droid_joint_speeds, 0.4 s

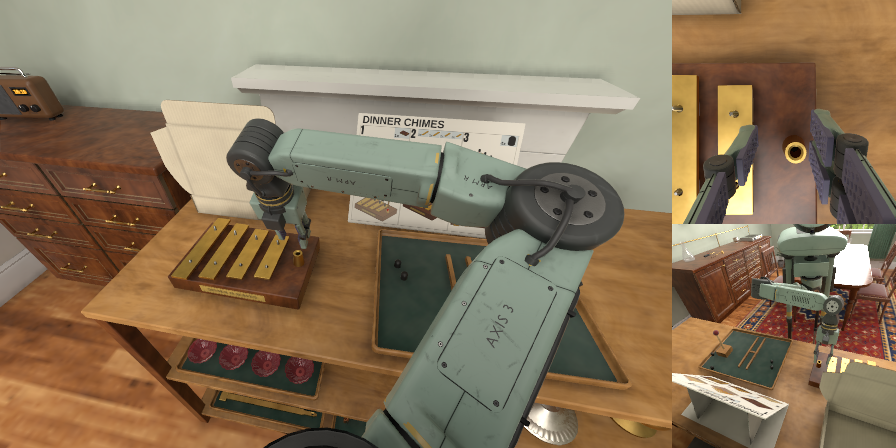R joints 57 109 -79 120 -87 88 85, 696 23 117, 31 -11 -95, -33 -94 0, 41. Torso joints 594. Base. Camera 239 -11 533, 75 -10 -65, -13 -99 0

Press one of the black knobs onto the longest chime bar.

[0.54, -0.15, 0.05, 0.06, -0.07, -0.01, -0.37, 0.75, 0.002, 0.000, 0.000, 0.000]
